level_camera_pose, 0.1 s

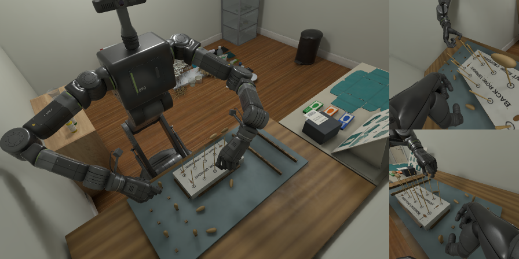R -235 777 449, 32 82 48, 84 0 -55, 19, tips 16 23 106, 17 70 107, 6 44 74, -10 40 66, -21 39 59. L 62 752 504, 1 99 -12, 84 6 54, 19, tips 17 -23 106, 17 -71 107, 7 -44 74, -10 -40 66, -22 -39 60. Base. Camera 878, -7 72 69, 100 10 0
R441694362532582548584500445019t500500500i500500500m500500500r500500500l500500500 L515688376501599488584506554019t500500500i500500500m500500500r500500500l500500500 B500500500

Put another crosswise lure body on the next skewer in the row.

R441694362532582548584500445020i499500500 L516694374502599487592503540019
